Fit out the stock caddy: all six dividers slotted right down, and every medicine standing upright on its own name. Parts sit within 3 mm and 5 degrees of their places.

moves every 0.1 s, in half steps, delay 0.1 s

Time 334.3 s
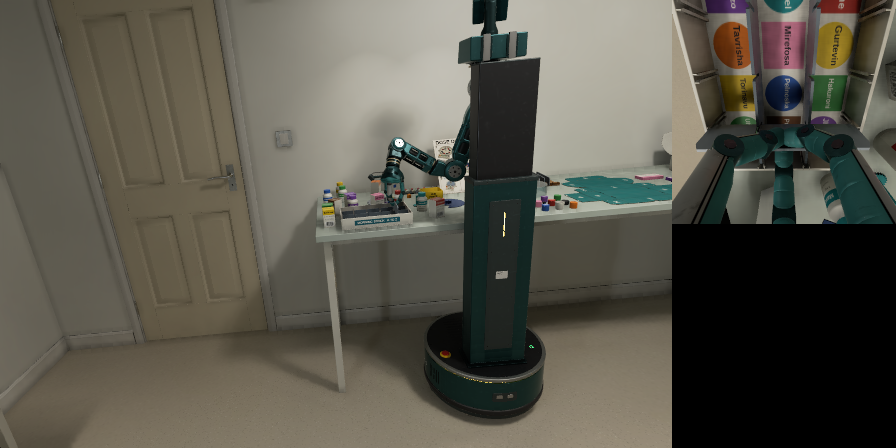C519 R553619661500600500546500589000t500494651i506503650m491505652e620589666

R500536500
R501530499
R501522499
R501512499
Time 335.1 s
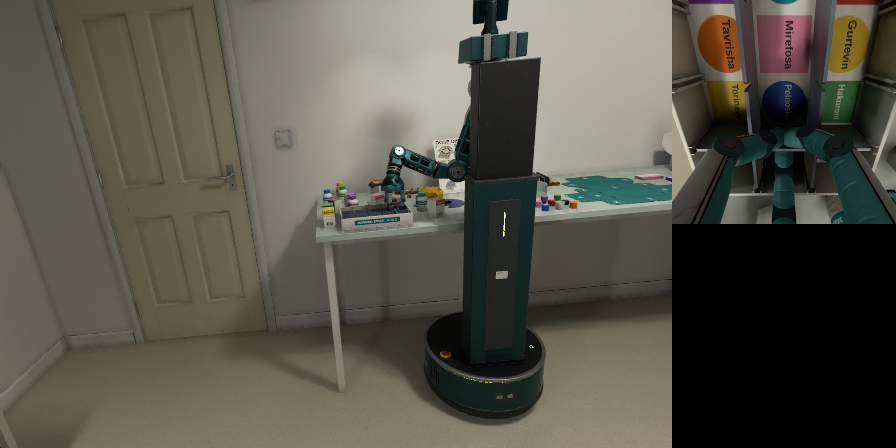C519 R553627661500600501546500589000t500494651i505503650m491505652e623590665

Rt500517488i479488483m526485480
R501504501t500503496i494496495m510494493
Rt500493501i505503502m498501500
Rt500493501i507504502m497502500
Ri509505503m497502501
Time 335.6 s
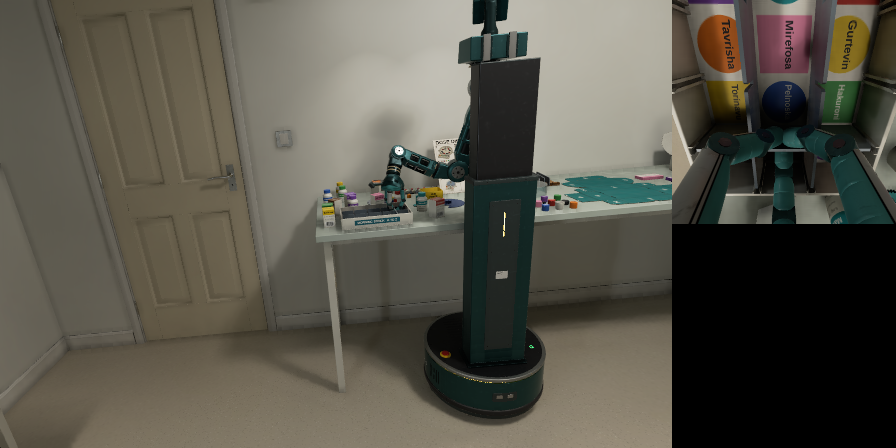C519 R553627661500600501546500589003t500490651i506504650m489506652e623590665

Rt500497501i509505503
R500498503i509505504
R501478504i510506504
R501458504499502499500i510506504
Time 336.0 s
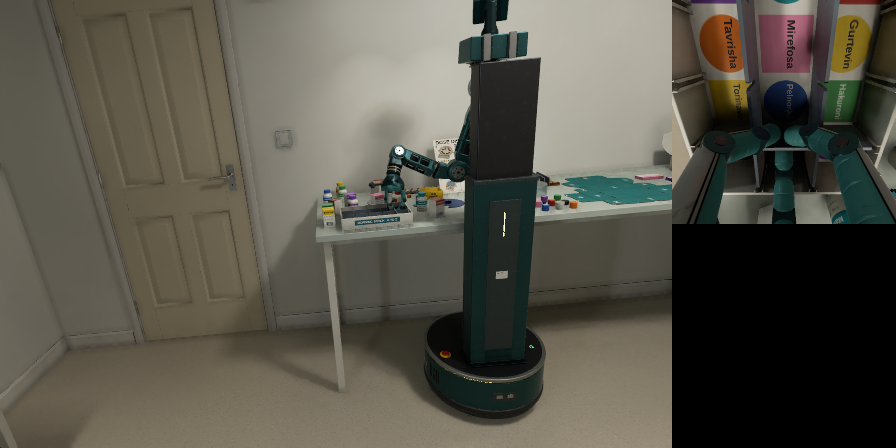C519 R553626660500600501546499589010t500486652i510506651m487507653e623590665

R501458504499514499500i504502501m500500499
R507468507500528500500i498499499
R518472519500536500500i496498499
R532472533500538500500i496498499
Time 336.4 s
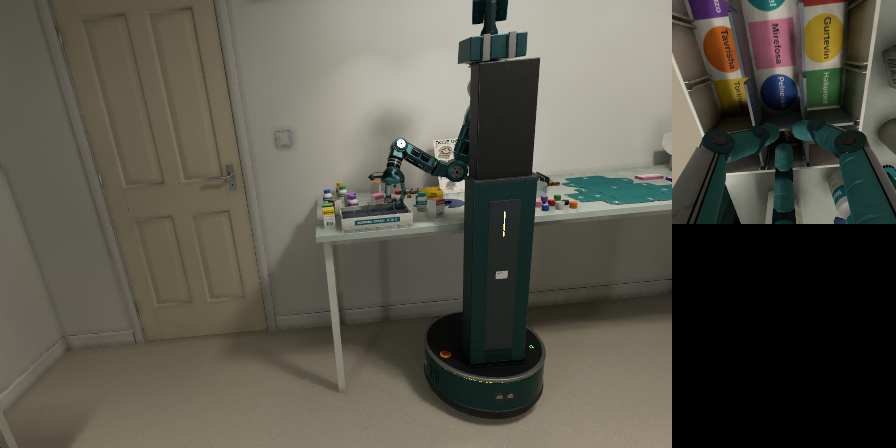C519 R554618662500600500558500581015t500485653i516509653m487507652e622590665

R547472549500538500500
R558474561500538500500
R563478564500536500500
R565482562501536499500
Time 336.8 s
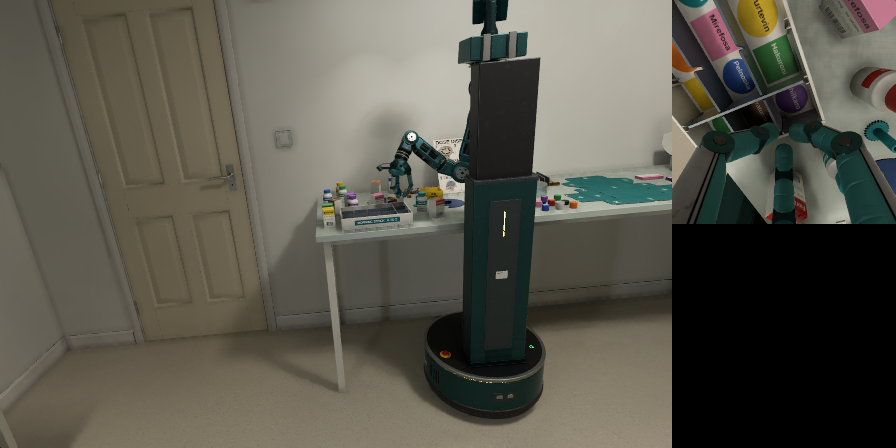C519 R564612673500600500579501562013t500485653i513507653m487507652e629591666

R565486560501538499500
R566486561501538499500
R566488561501536499500
R566490561501536499500
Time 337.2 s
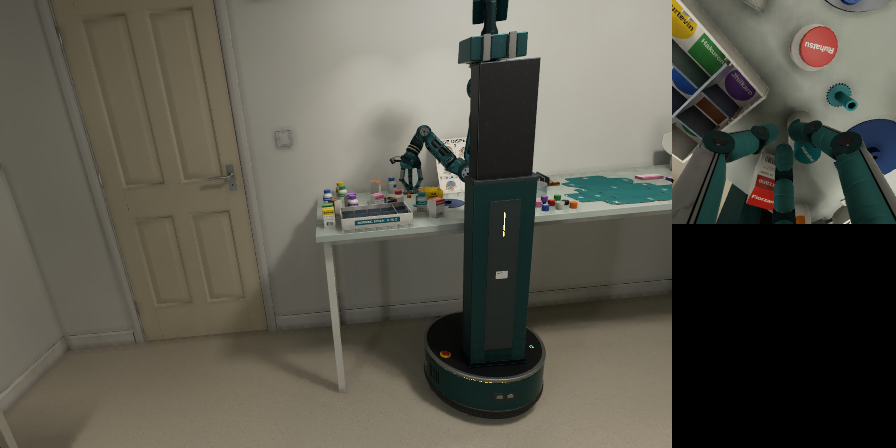C519 R578609687499600500593501538013t500485653i513507653m487507652e637593666

R569490558501538499500
R569490558501538499500
R569492556500536497500
R571492554500536497500
